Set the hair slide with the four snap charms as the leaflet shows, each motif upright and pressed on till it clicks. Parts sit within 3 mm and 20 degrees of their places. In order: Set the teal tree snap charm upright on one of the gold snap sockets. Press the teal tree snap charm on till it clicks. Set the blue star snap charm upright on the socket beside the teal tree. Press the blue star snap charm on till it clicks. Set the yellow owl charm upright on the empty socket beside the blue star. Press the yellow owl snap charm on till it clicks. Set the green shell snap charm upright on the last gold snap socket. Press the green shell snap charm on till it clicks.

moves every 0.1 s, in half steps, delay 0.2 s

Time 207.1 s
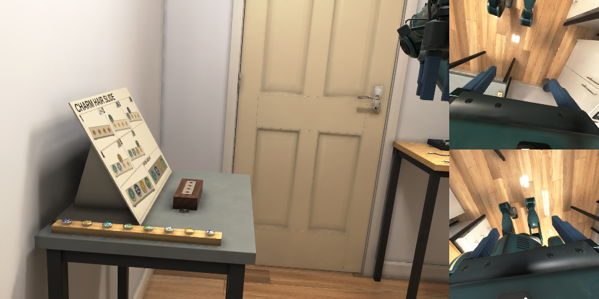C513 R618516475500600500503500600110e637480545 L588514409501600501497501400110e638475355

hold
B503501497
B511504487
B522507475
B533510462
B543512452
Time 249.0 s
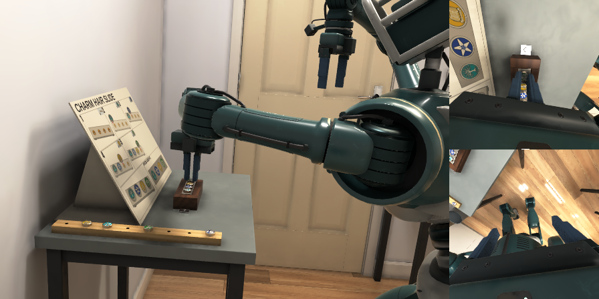C513 R568516508500600500558500581110e623480555 L481586508499600501598501479013e492529434

L498522499
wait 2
L498502499
L501478498
L508448499
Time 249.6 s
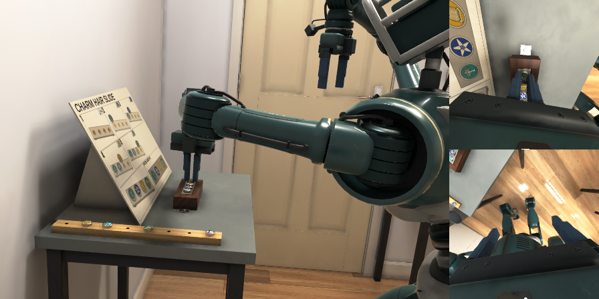C513 R568516508500600500558500581110e623480555 L481586508500600500598500479013e492529434

L518426499500500500540
L533420499500500500540
L547422500500500500540
L561430498500500500539
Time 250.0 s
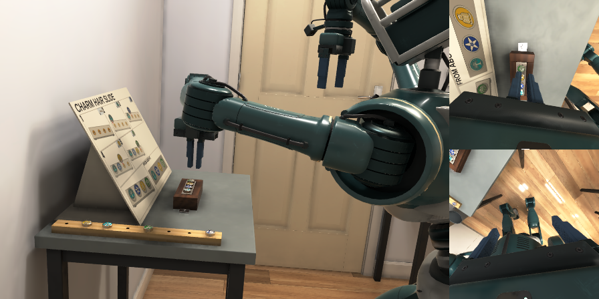C513 R568516508500600500558500581110e623480555 L485572507500600500598500479021e493522433

L564444497
L551464498
L534480498
L518490499
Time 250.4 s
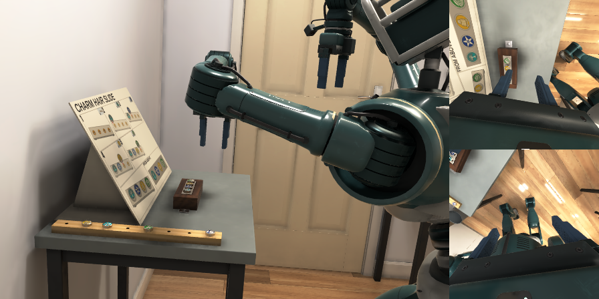C513 R568516508500600500558500581110e623480555 L497560507499600500598501479057e494516433

hold
hold
hold
hold
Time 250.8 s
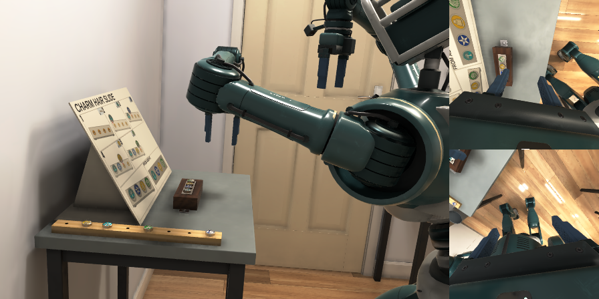C513 R568516508500600500558500581110e623480555 L500558507500600500598500479060e494515433

hold
hold
hold
hold
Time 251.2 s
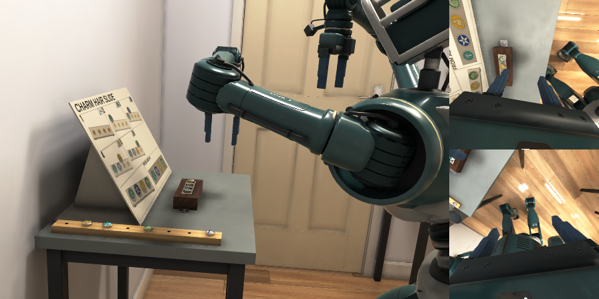C513 R568516508500600500558500581110e623480555 L500558507500600500598500479060e494515433

hold
hold
hold
hold
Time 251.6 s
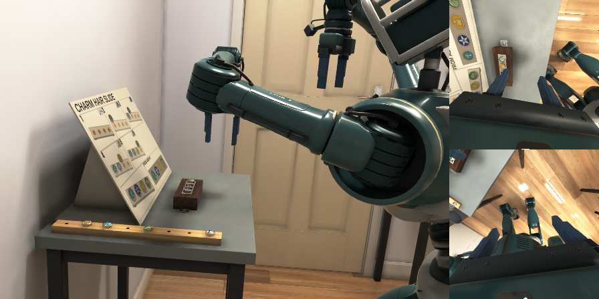C513 R568516508500600500558500581110e623480555 L500558507500600500598500479060e494515433

done
